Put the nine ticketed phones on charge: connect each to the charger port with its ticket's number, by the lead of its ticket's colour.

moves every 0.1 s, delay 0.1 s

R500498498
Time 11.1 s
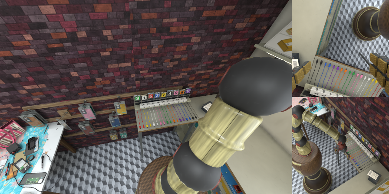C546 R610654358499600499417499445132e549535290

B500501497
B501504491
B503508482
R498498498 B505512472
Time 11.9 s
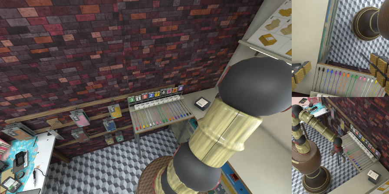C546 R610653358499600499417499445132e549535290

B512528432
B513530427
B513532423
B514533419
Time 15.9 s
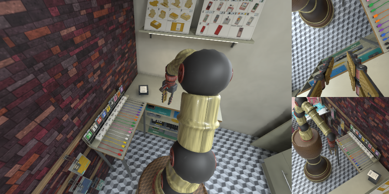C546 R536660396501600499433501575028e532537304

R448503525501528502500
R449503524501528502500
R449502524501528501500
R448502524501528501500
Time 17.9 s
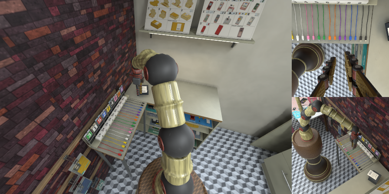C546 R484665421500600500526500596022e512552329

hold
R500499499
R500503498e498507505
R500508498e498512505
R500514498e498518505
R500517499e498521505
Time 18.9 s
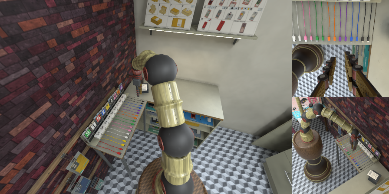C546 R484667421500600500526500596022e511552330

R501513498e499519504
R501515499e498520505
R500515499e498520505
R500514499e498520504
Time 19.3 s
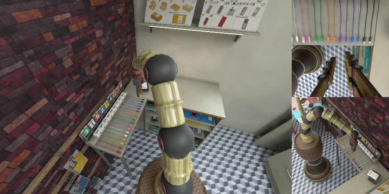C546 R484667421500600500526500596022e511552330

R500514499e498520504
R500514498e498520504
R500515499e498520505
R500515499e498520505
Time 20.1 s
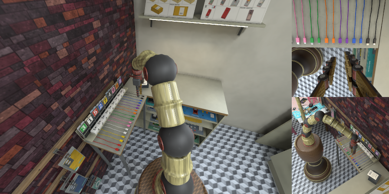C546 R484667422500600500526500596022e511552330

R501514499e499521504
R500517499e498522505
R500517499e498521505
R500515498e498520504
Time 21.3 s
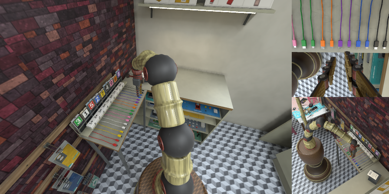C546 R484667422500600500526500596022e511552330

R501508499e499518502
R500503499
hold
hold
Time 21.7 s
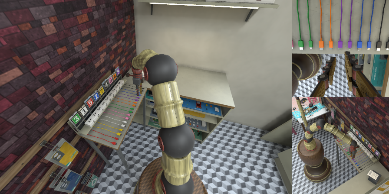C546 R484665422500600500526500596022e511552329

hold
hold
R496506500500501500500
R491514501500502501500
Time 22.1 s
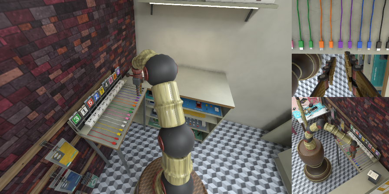C546 R484666422500600500526500596022e511552329

R485525503500503501500
R481530505500503500500
R482533504500503500500
R487531503
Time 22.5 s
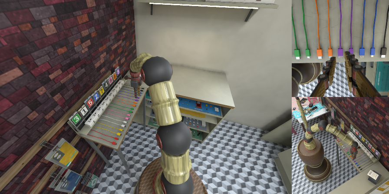C546 R478675424500600499530501595022e507557335

R495525500501501501500
R499516499
R500507499
R500501499
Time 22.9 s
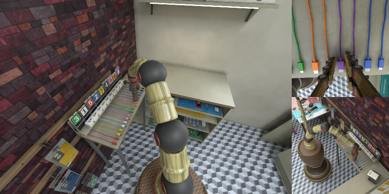C546 R475686424500600500532500595022e505562339

hold
hold
R500500499500500500478
hold
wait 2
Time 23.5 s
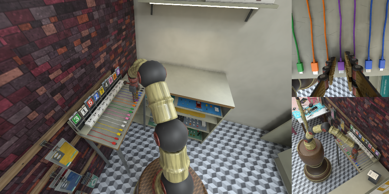C546 R475687424500600500532501595021e505563339

hold
hold
hold
hold
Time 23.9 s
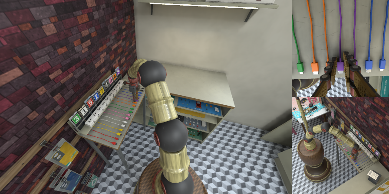C546 R475687424500600500532501595015e505563339

R501494499
R501485499
R498473500502500504500
R495464501504500510500
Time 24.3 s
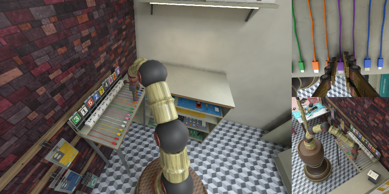C546 R475684424499600500532500595015e505561338

R490464502506500518500
R485469505507500525500
R481476507508500529500
R478479510509500530500
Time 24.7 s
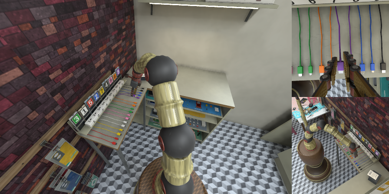C546 R470670426472595509532500595015e512554331

R476480510510500530500
R476481509510500530500
R476481509510500530500
R476480510510500530500
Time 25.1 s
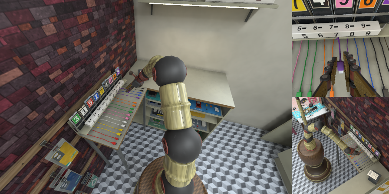C546 R460663431435573521532501595015e518553329

R476480510510500530500
R476480509510500530500
R475482509511500531500
R473487510511500531500
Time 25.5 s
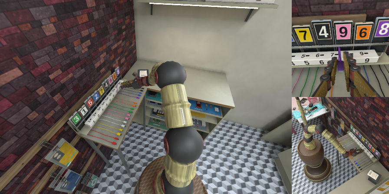C546 R449655435412537529532501595015e521560334

R473497514509500527500
R474508520507500520500
R481513523504500513500
R492512522
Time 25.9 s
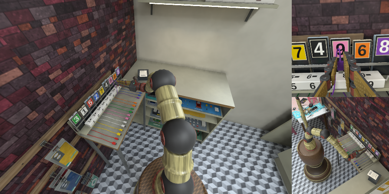C546 R439655443405503531531500595015e517576346

R500506515
R502500506
hold
hold
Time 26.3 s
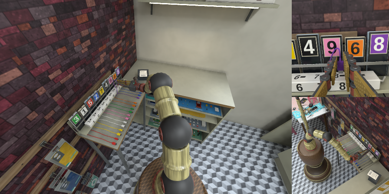C546 R438658448405500531531500595015e516584352

hold
hold
R496502502501501500500
R492505504501502499500
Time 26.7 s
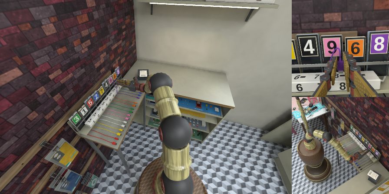C546 R438658448405500532532500595015e516584352

R493507503
R497506500
R500505498
R500505497
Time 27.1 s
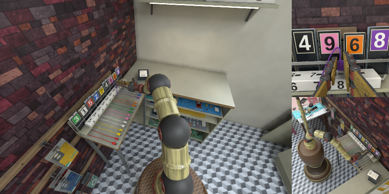C546 R436662450406501533533499594015e515586353

hold
R500503498
hold
hold
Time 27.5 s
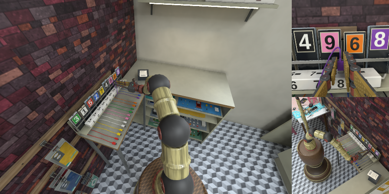C546 R436662450406500533533499594015e514588354

R499506497
R499508496
R499509496499499498500
R499509496498499498500
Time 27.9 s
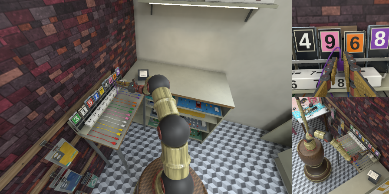C546 R436663450406499533533499594015e514588354

R499510497498500498500
R500512497
R500512498
R500513498
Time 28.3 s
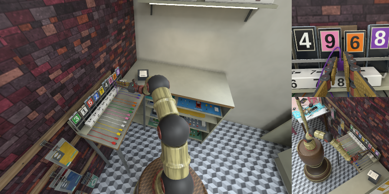C546 R436664451406499533533499594015e513589355

hold
R500508498
R500504499499501498500
R499499499500501499500
R499498499
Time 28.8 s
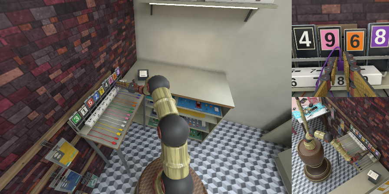C546 R436664451406499533533499594015e514590356

R499498500500500500500
hold
hold
R500498498
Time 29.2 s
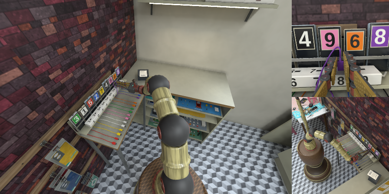C546 R436664450406499533533499594015e514589355

hold
R500498498500500500500
hold
R500498499500500500510
R500498499500500500507
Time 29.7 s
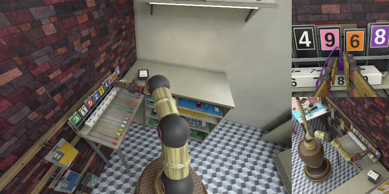C546 R436664450406499533533499594015e514589354

hold
hold
hold
hold
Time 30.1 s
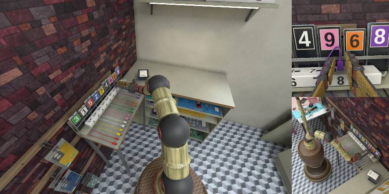C546 R436664450406499533533499594022e514589354

R500497498
R506497496
R515495494500500499500
R526493491499500495500
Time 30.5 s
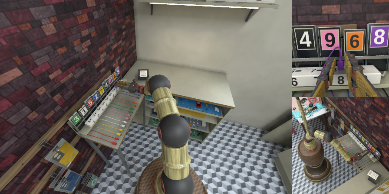C546 R438664449406499533533499594022e515588354

R534490488497500490500
R534489487494499483500
R531489487491498477500
R528489488490499473500
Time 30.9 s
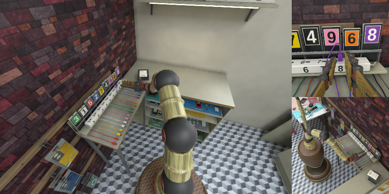C546 R451661445407518532533499595022e521578348

R528490488490499471500
R529489489491500471500
R530489489491500472500
R530489489491500472500
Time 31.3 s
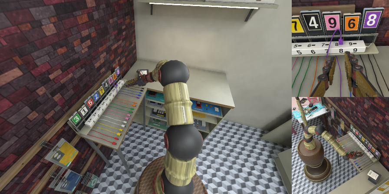C546 R463657440421556526532500595022e524561336

R530490488491500471500
R531492488491500471500
R531496487491500472500
R530503487491500472500
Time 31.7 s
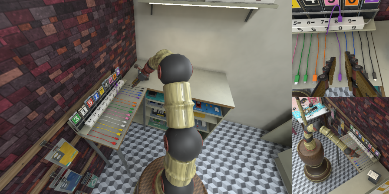C546 R476654435450585516532500595022e523551329

R527511487491500471500
R520521489491500472500
R513528492492500474500
R506529494494500481500
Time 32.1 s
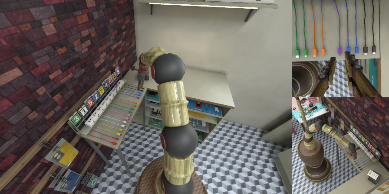C546 R486661431486599504532501595022e517552331

R501524496497500489500
R499513497
R500504497
R500499498
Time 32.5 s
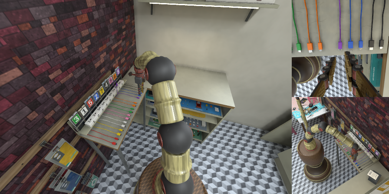C546 R487669429500600500532500595022e512557335

hold
hold
hold
R495504501500501500497
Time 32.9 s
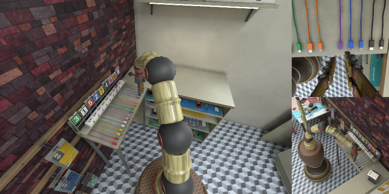C546 R487670429500600500532500595022e512557336

R490511503
R484519505500502500500
R481524506500503500500
R483527505
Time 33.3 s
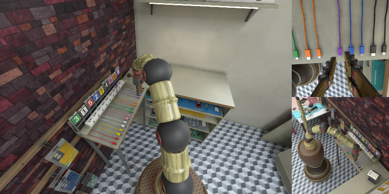C546 R482676431500600500534500594019e509560339

R488526503501501500500
R494520501501501500500
R498513499
R500506499
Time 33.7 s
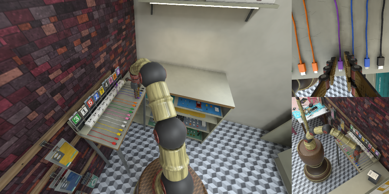C546 R478686433500600500536500593019e506566343

hold
hold
R501501499500500500481
hold
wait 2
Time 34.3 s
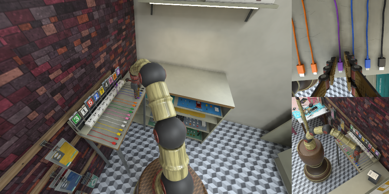C546 R478687433500600500536500593019e506567345

hold
hold
hold
hold
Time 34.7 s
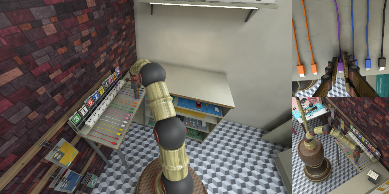C546 R478687433500600500536500593012e506567345

R500495499
R500486499
R499473500501500502500
R497461502502500506500
